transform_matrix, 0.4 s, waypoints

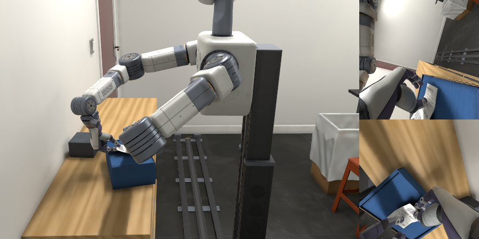R 448 -4 119, -75 -42 -51, 48 17 -86, 0, tips 15 39 124, 24 49 125, 6 49 125, -10 42 56, -22 42 51. L 373 -35 120, 40 -51 -76, 43 84 -33, 31, tips 15 -24 125, 24 -70 125, 6 -70 125, -10 -40 66, -22 -39 60. Base. Camera 218 1297 730, -2 -94 -35, -100 1 1
right matrix: -0.449 0.481 -0.753 0.448 0.891 0.174 -0.420 -0.004 -0.071 -0.859 -0.507 0.119; gripper: 0.000; thumb: 0.015 0.039 0.124; index: 0.024 0.049 0.125; middle: 0.006 0.049 0.125; ring: -0.010 0.042 0.056; little: -0.022 0.042 0.051
left matrix: -0.808 0.431 0.402 0.373 0.198 0.840 -0.505 -0.035 -0.555 -0.329 -0.764 0.120; gripper: 0.031; thumb: 0.015 -0.024 0.125; index: 0.024 -0.070 0.125; middle: 0.006 -0.070 0.125; ring: -0.010 -0.040 0.066; little: -0.022 -0.039 0.060
base: 0.000 0.000 0.000

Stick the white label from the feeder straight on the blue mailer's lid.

right matrix: -0.449 0.481 -0.753 0.447 0.891 0.174 -0.420 -0.004 -0.071 -0.859 -0.507 0.118; thumb: 0.018 0.054 0.118; index: 0.022 0.043 0.123; middle: 0.005 0.043 0.122
left matrix: -0.807 0.419 0.416 0.382 0.187 0.849 -0.494 -0.032 -0.560 -0.321 -0.764 0.109; thumb: 0.015 -0.024 0.124; index: 0.024 -0.069 0.125; middle: 0.006 -0.070 0.126; little: -0.021 -0.039 0.060
